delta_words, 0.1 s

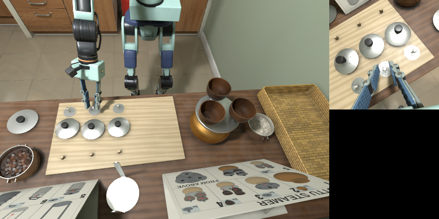R -239 626 398, -7 91 -41, -99 0 16, 30. Camera 684, 8 85 53, 100 -9 0

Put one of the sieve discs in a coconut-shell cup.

R down 6 near 1 tipaway 0
